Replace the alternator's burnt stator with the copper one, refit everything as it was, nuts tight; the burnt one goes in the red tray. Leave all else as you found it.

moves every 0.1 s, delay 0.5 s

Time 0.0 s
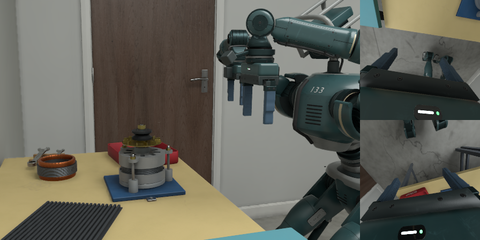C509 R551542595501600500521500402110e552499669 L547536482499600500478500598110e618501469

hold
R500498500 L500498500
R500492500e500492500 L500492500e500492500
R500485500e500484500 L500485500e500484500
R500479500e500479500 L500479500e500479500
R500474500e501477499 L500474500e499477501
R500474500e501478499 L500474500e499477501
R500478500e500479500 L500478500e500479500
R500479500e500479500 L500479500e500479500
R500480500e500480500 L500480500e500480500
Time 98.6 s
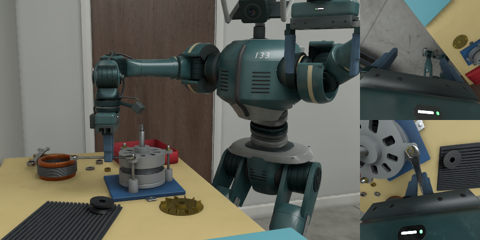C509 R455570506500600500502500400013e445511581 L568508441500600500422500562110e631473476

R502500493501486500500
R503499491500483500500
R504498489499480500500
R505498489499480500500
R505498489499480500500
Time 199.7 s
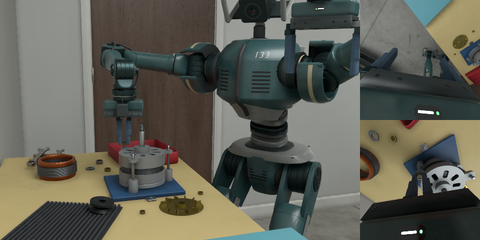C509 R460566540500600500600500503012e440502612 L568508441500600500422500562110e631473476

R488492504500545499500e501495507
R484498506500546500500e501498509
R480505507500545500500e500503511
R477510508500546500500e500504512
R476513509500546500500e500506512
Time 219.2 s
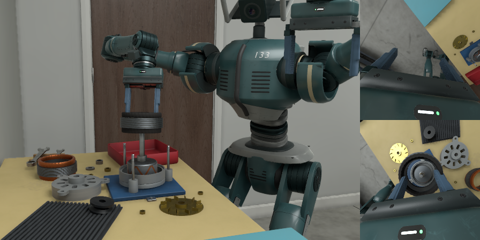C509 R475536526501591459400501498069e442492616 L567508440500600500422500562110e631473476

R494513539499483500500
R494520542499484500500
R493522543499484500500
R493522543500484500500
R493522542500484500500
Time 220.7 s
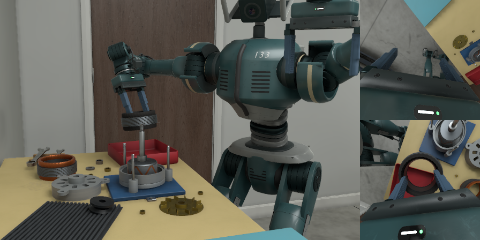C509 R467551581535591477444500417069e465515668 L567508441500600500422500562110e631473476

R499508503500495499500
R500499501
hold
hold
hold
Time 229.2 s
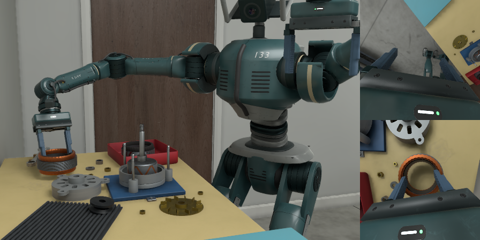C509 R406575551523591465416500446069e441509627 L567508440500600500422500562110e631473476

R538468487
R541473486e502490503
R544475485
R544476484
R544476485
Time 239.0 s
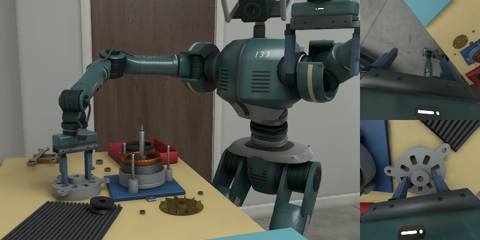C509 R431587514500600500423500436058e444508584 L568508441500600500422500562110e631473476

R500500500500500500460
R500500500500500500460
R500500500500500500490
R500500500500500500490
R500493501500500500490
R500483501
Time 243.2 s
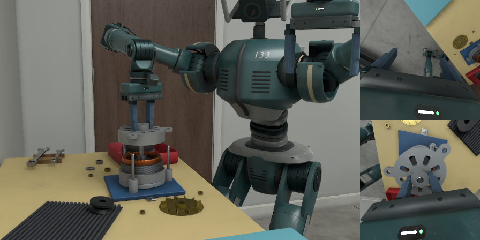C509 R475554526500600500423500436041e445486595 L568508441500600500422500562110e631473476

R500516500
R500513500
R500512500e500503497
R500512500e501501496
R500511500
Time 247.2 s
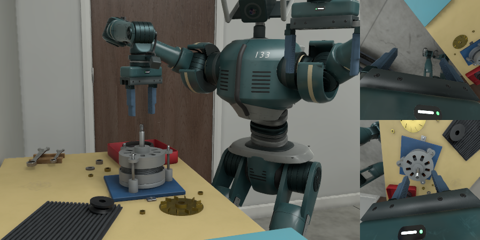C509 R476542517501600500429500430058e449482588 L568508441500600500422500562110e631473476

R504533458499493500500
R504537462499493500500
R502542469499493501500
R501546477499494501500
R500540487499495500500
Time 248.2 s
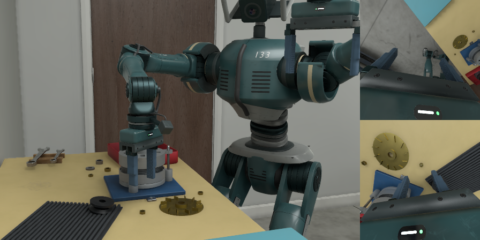C509 R479580479501600500448501415058e467507551 L568508440500600500422500562110e631473476

R500505500500500500466
R500510499
R500512499
R500512500
R500512500
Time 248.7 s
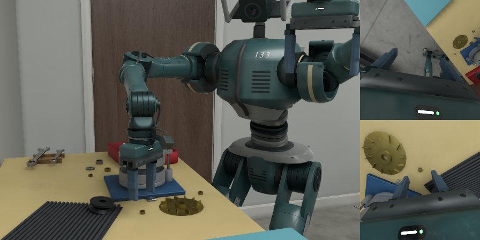C509 R479584479500600500449500414057e468509550 L568508441500600500422500562110e631473476

R501512499
R501512499
R500512499
R499508500
hold
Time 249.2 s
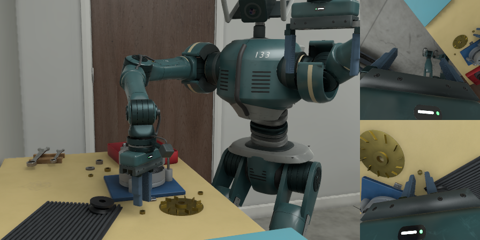C509 R479590478500600500449501414024e469513550 L568508441500600500422500562110e631473476

hold
hold
R500500500499500500477
hold
R500500500500500500500
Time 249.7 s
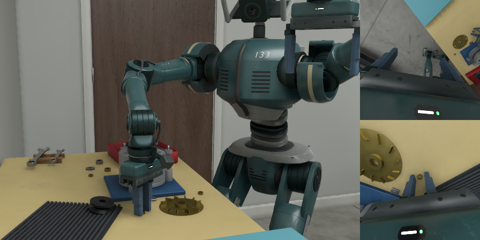C509 R479595478500600500449500414024e470516549 L568508441500600500422500562110e631473476

hold
hold
hold
R500495500500497500500
R500485500500491500500
R500474501500481500500
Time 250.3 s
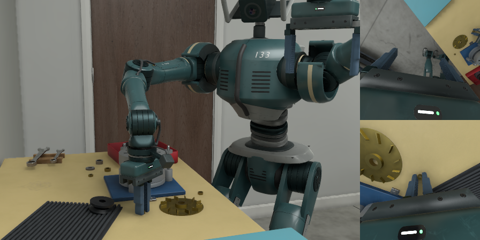C509 R479595478500600500449500414012e470516549 L568508441500600500422500562110e631473476

R500465502500469500500e495478503
R499462504500462500500
R497463509501460500500
R496466514501458501500
R494469518500458501500
R492473523500459500500
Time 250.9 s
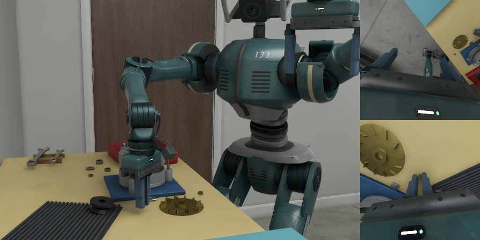C509 R480587478500600500468500405012e468510550 L568508441500600500422500562110e631473476

R490476529501458500500
R490479533501458500500
R489481535501459500500
R489484534501460500500
R490490530501462500500e486494528
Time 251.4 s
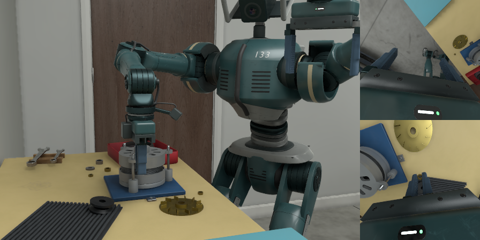C509 R477568485500600499543500410012e460500559 L568508441500600500422500562110e631473476

R493499522501466500500
R496508512500472500500
R499511505500481500500
hold
R500502500500498500500
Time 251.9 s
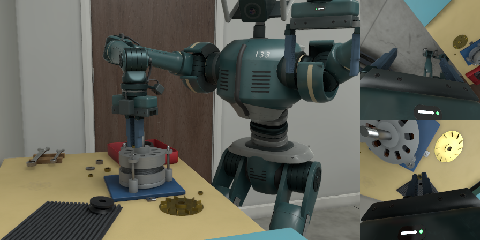C509 R472558503500600500593500464012e449495576 L568508441500600500422500562110e631473476

R500500500
hold
R500504500
R501511500
R501514500
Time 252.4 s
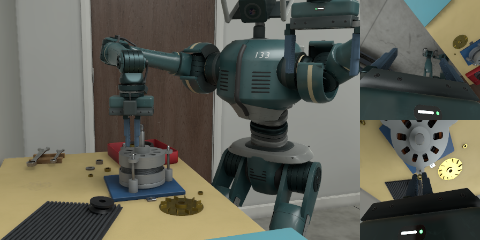C509 R470560508500600500600500499012e448497579 L568508441500600500422500562110e631473476

R500510499
R500507500
R500506500
R500507500
R500506500
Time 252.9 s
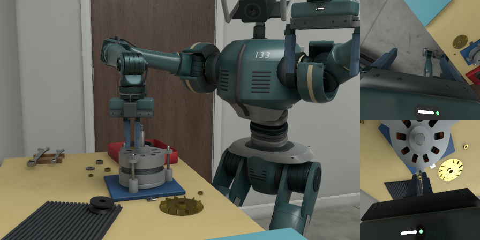C509 R470563508500600500600500499012e447499579 L568508441500600500422500562110e631473476

R500505500
hold
hold
hold
R500502500500522500500
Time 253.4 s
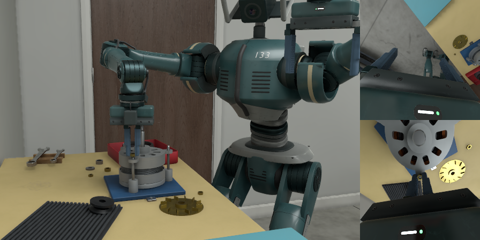C509 R470567508500600500600500499012e447501578 L568508441500600500422500562110e631473476

R500503500500544500500e501496499
R500502500500553500500
R500502500500555500500
R500502500500555499500
R500502500500555499500e501495500
R500502500500554499500
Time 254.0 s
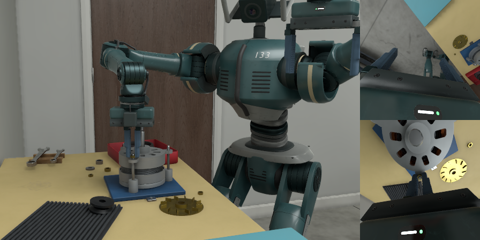C509 R470568508500600500598500478012e447500578 L568508441500600500422500562110e631473476

R500502500500554500500
R500502500500555500500
R500502500499554499500
R500502500499555499500e501495500
R500502500500555500500
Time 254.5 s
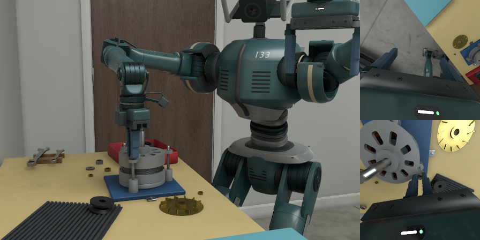C509 R470568507500600500535500406012e448498578 L568508441500600500422500562110e631473476

R500502500500554500500
R500502500500554499500
R500502500500555499500e502493499
R500502500500555500500
R500502500500555500500
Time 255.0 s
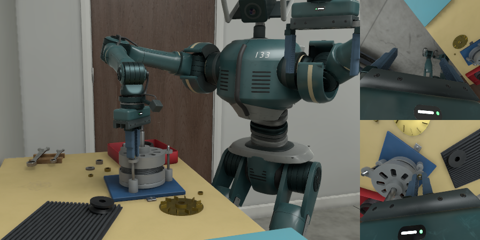C509 R470568507500600500439500420012e449496577 L568508441500600500422500562110e631473476

R500502500500554499500
R500502500500554499500
R500502500500555500500e503492499
R500502500500554500500
R500502500499554500500
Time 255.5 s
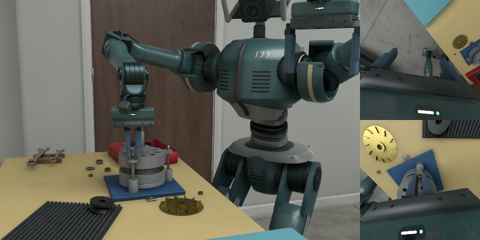C509 R470568507500600500400500508012e450493577 L568507441500600500422500562110e631473476

R500502500499554500500
R500501500500555499500e505491497
R500501500500555499500
R500501500499554500500
R500501500499555500500
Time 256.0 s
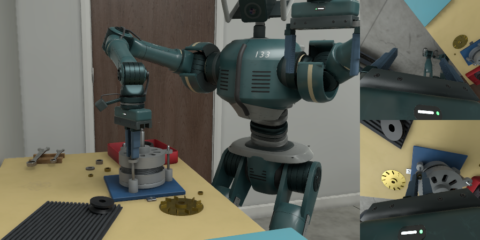C509 R470568507500600500452500588012e451489576 L568508441500600500422500562110e631473476

R500501500500550499500
R500501500500531499500
R500501500500512500500
hold
hold
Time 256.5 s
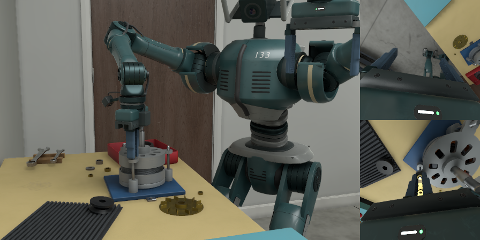C509 R470568508499600500558500582012e453484575 L568508441500600500422500562110e631473476

R500501500500500500510
R500501500500500500508
hold
R500500500500499500500
R500500500500495500500
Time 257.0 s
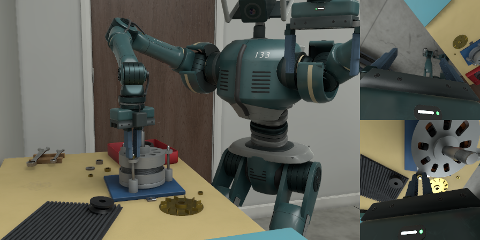C509 R470568508500600500578500562012e454483575 L568508441500600500422500562110e631473476

R500500500500477500500
R500499500500458500500
R500499500500448500500e496506503
R500500500500446500500
R500500500500446501500
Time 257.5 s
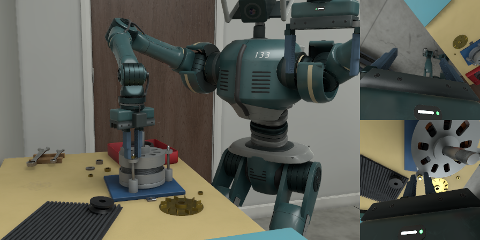C509 R470568508500600500578500563020e454484575 L568508441500600500422500562110e631473476

R500500500500446501500
R500501500500446500500
R500500500500445500500
R500500500500445500500e498505501
R500500500500446501500
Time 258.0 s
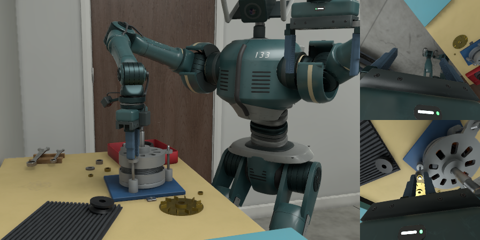C509 R470568508500600500507500600020e452487576 L568508441500600500422500562110e631473476

R500500499500446501500
R500500500500445500500
R499500500500446500500
R500500500500446500500e499504500
R500500500500446501500
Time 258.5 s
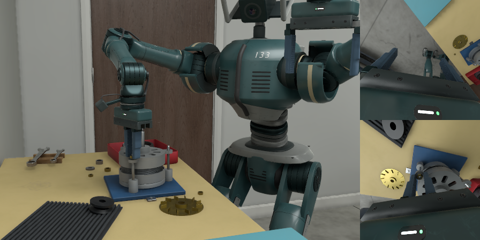C509 R470568508500600500420500560020e450491577 L568508441500600500422500562110e631473476

R500500500500445501500
R500500500501446500500
R500500500501446500500
R500500500500445500500e499503500
R500500500500446500500
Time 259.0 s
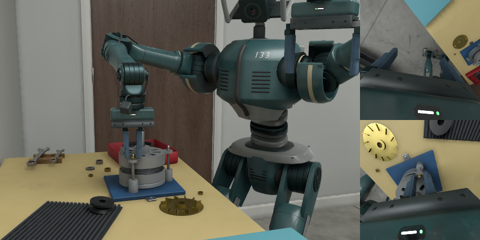C509 R470568507500600500407500464020e449495578 L568508441500600500422500562110e631473476

R500500500500445500500
R500500500500445500500
R500499500500446501500
R500500501500446501500e500501500
R500500500500447500500
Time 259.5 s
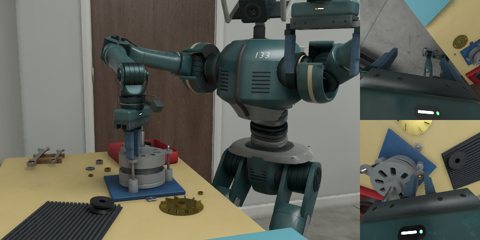C509 R470568507500600500481500402020e448497578 L568507441500600500422500562110e631473476

R500500500500450500500
R500500500500468500500
R500500500500489500500
hold
hold
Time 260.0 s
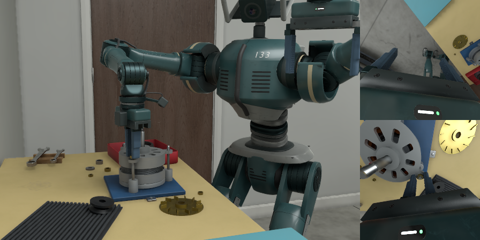C509 R470568508500600500579500439020e448499578 L568508441500600500422500562110e631473476

R500500500500500500480
hold
hold
hold
R500500500500504500500
R500500500500523500500
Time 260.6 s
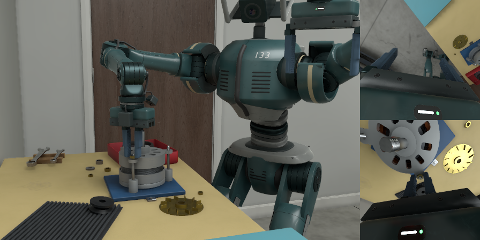C509 R470568508500600500593500464020e447500578 L568508441500600500422500562110e631473476

R500500500500542500500
R500501500500552500500e501494500
R500501500500554500500
R500500500500554500500
R500500500500554499500
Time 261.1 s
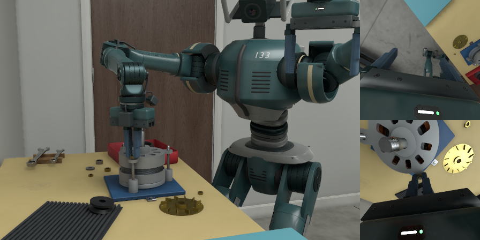C509 R470568507500600500591500458012e447500578 L568508441500600500422500562110e631473476

R500500500500555499500e501495500
R500500500500554500500
R500501500499554500500
R500501500499554500500
R500501500500554500500e502493499
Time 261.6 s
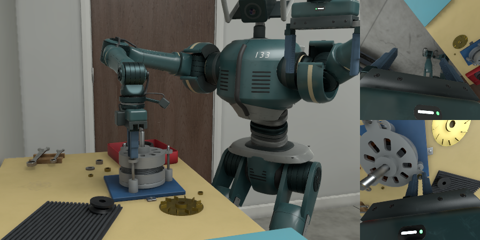C509 R470568507500600500518500402012e448498578 L568508441500600500422500562110e631473476

R500501500500555500500
R500501500500554500500
R500501500500554499500
R500501500499554499500e502493500
R500500500499554500500
